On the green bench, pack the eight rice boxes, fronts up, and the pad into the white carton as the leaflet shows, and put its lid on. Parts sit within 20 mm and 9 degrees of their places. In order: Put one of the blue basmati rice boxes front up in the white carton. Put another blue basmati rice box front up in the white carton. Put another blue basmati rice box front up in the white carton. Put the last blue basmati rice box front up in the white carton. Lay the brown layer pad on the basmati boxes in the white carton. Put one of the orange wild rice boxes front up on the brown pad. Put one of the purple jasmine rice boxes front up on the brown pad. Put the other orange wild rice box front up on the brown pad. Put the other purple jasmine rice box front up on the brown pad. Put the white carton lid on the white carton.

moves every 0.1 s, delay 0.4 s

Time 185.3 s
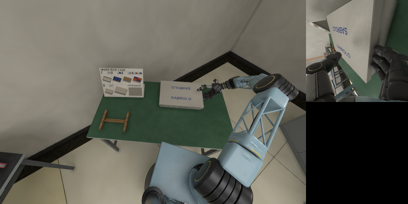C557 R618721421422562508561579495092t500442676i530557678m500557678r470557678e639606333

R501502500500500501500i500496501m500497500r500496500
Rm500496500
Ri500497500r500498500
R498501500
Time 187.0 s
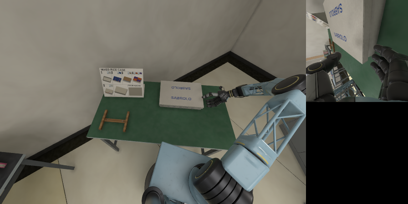C557 R625722397421561509561579495091t500441676i530556678m500556678r470556678e648596322

R477504462
R463505481
R452505498
R449504507e490496511
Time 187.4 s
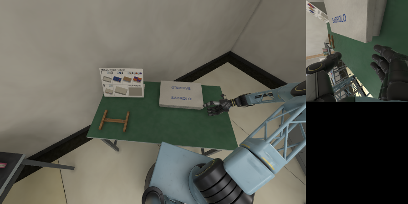C557 R621723375422561509561579494091t500441676i530556678m500556678r470556678e653586311

R453503510
R461502512
R471502516
R483502519
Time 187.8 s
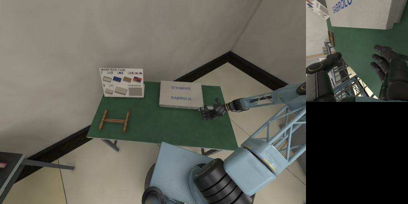C557 R604724368421561508561579494091t500441676i530556678m500556678r470556678e652581309

R493501518
R498501514500500501500
R500501511
R501501513
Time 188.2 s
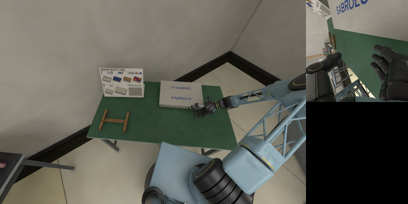C557 R589725374421561508561579494091t500441676i530556678m500556678r470556678e648581315

R501501513
R501501510500500500500
R501501506
hold
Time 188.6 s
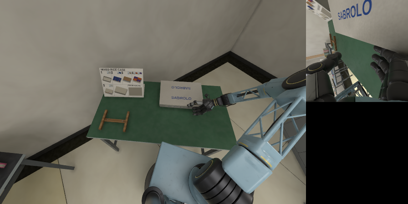C557 R589725380421561507561579494091t500441676i530556678m500556678r470556678e646583319

Ri500501499
hold
hold
R500493497i500502500
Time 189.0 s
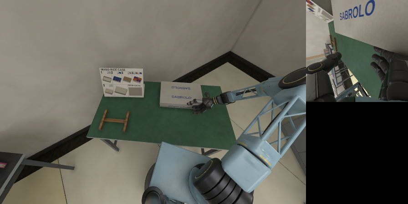C557 R589725384421561507560579494091t500441676i530556678m500556678r470556678e645584321

R499483494
R497472496
R494466504
R490467519i500499500
R485473532
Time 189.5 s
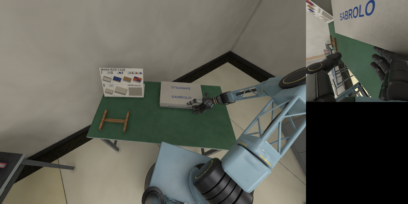C557 R589724383421561508560579493091t500441676i530556678m500556678r470556678e645583320

R482482540
R479488543
R478493544
R478496544
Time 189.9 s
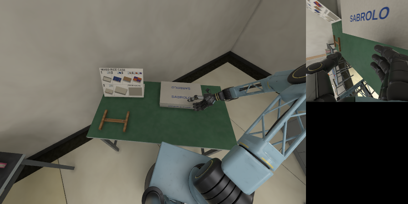C557 R586710386421561508561579494091t500441676i530557678m500556678r470556678e641572318

R478498544
R478501544
R479504543
R480508540
